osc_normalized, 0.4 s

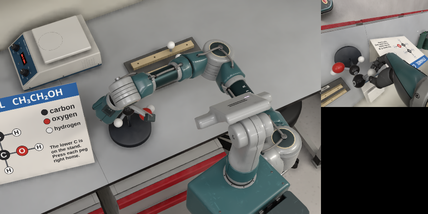R 526 63 220, 59 -49 -64, 0 80 -60, 20, tips 16 29 124, 24 66 126, 6 63 125, -10 43 56, -22 42 51. Camera -276 477 1528, 45 -33 -83, -61 -79 -1

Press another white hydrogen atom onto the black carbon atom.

[-0.004, 0.014, 0.001, -0.001, -0.001, 0.004, 0.47, -0.003, -0.118, 0.034, 0.012, 0.078, 0.017, 0.000, 0.067, 0.018, 0.000, 0.000, 0.000, 0.000, 0.000, 0.000]
